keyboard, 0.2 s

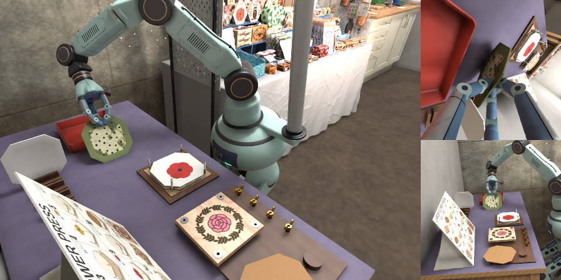R -356 456 801, 44 71 -55, 44 -70 -56, 0, tips 0 -7 148, 6 6 147, -7 6 146. Base. Camera 560, 1 54 84, 100 -1 0

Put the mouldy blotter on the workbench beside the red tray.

> a5 f11 w6
